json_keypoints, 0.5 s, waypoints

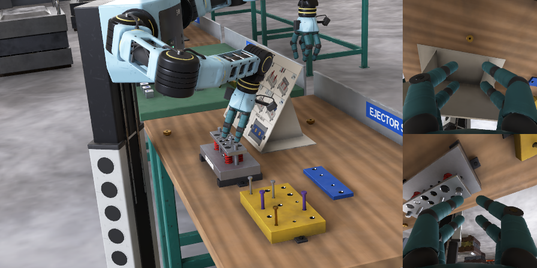R 318 -148 971, -34 -2 -94, 5 -100 0, 18, tips 19 -17 131, 19 17 131, -19 17 131, -19 -17 131. L 459 358 1071, -7 -5 -100, 65 -76 0, 36, tips 19 26 131, 19 -26 131, -19 -26 131, -19 26 131. Base. Camera 702 -1615 1521, -29 90 -34, 96 28 -8
{"right": {"points": [359.2, -145.7, 1083.4, 317.2, -128.8, 970.7, 318.9, -166.8, 970.8], "thumb": [18.7, -17.1, 131.4], "index": [18.6, 17.2, 131.3], "middle": [-18.6, 17.2, 131.0], "ring": [-18.6, -17.2, 130.9]}, "left": {"points": [467.2, 364.4, 1190.3, 477.4, 336.8, 1070.7, 441.2, 379.0, 1070.8], "thumb": [18.8, 25.9, 130.9], "index": [18.6, -25.9, 131.1], "middle": [-18.6, -25.7, 131.1], "ring": [-18.6, 26.0, 131.1]}, "base": [0.0, 0.0, 0.000]}

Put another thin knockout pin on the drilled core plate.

{"right": {"points": [456.9, -290.5, 1071.1, 437.1, -250.0, 958.3, 413.1, -279.5, 958.4], "thumb": [18.7, -17.0, 131.4], "index": [18.6, 17.3, 131.2], "middle": [-18.6, 17.6, 131.1], "ring": [-18.6, -17.3, 130.8]}, "left": {"points": [467.2, 364.4, 1190.3, 477.3, 336.9, 1070.7, 441.3, 379.0, 1070.8], "thumb": [18.8, 26.1, 131.6], "index": [18.6, -26.2, 131.5], "middle": [-18.6, -26.1, 131.5], "ring": [-18.6, 25.6, 131.4]}, "base": [-0.1, -0.1, 0.000]}
